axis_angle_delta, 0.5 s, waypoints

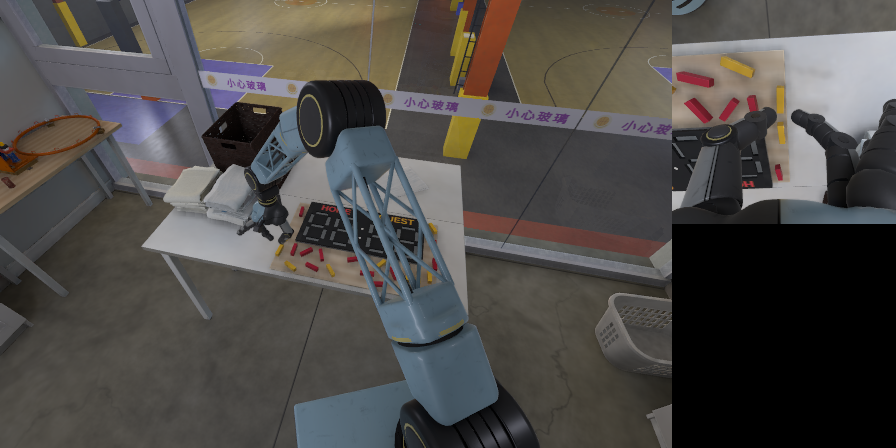R 774 258 83, 0 1 -100, 51 86 0, 19, tips 0 -22 176, 30 125 157, 0 20 178, -30 125 157. Camera 18 188 929, 67 -13 -73, -19 -98 0

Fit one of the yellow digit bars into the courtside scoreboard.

position: -0.2 -0.4 -5.5; rotation: -0.07 -0.27 0.96 1.9; thumb: 0.0 0.0 0.0; index: 0.0 0.0 0.1; middle: 0.0 0.0 0.0; ring: 0.0 0.0 0.1
